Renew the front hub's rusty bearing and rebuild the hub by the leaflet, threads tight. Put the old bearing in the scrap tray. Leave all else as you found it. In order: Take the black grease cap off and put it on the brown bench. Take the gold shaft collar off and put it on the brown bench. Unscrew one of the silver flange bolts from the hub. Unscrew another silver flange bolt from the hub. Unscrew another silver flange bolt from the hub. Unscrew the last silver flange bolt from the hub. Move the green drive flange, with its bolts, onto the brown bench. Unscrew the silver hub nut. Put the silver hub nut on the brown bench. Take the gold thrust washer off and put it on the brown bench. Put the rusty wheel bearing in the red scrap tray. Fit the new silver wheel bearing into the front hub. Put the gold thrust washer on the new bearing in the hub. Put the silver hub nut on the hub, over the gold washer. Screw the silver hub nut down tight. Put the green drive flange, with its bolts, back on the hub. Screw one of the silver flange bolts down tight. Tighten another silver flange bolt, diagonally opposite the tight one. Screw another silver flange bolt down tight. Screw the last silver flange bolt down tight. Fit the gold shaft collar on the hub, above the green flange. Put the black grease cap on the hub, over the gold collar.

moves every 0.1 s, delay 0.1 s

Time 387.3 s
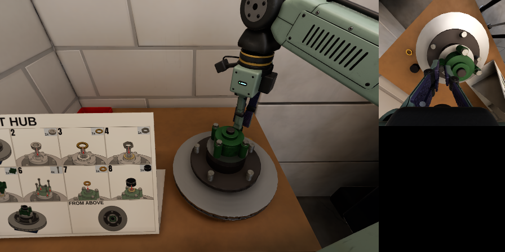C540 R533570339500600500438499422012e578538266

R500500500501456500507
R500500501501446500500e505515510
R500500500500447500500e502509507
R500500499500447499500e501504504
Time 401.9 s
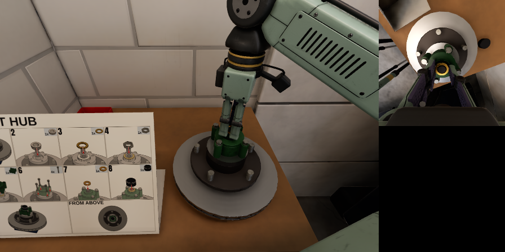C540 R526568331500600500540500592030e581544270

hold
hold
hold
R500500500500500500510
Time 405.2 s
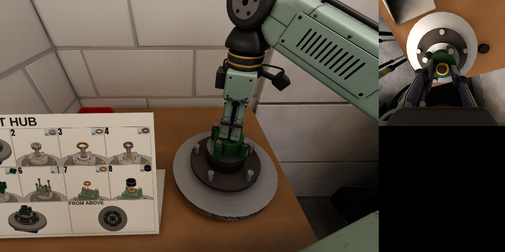C540 R525569331500600500531500595038e581544270

hold
R500500500500500500480
hold
hold
R500501500
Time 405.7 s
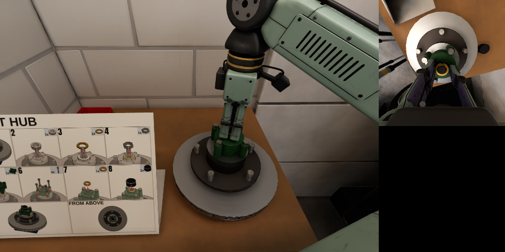C540 R525569331500600500531500595031e581544270

hold
hold
hold
hold
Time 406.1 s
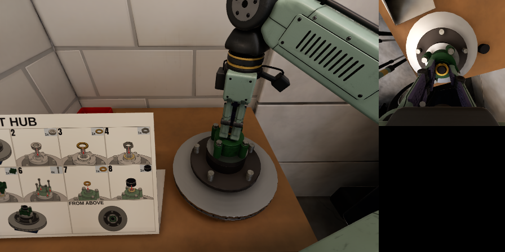C540 R525569331500600500531500595030e581544270

R500500500
R500498500
R500497500
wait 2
R500498500
R500499500500500500510
R500500500500500500508
hold
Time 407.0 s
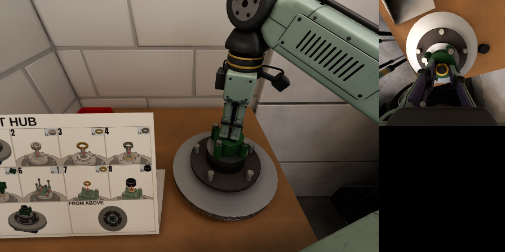C540 R525569331500600500531500595031e581544270

hold
R500498500
R501490502e496492500
R502482507500501500522
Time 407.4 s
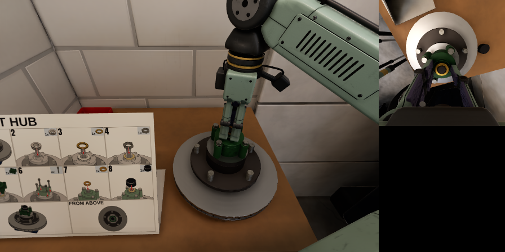C540 R525568331500600500531500595040e581544270

R504484518
R506491530500501500500
R509498541500502500500e489496524
R511502547500503500500e487497527
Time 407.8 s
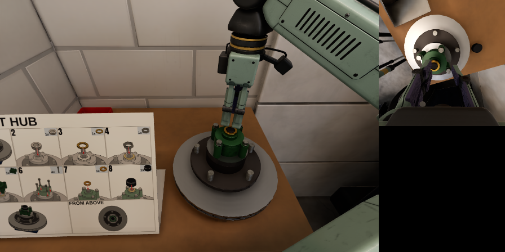C540 R527562338500600500533500595050e578541275

R512508550501503499500e487501530
R511513550501503499500e487505529
R511520548501503500500e488508528
R510527544501503500500e491512525
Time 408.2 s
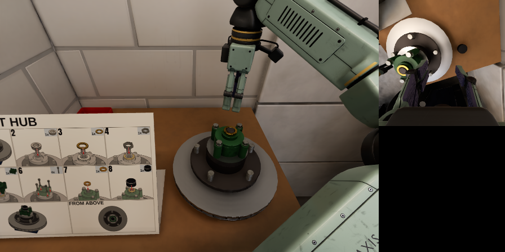C540 R532565359500600499537501593062e572541287

R509535539501503499500e494516522
R508540532501503499500e498519517
R506546526501503500500e502523512
R504550519501503500500e505524507
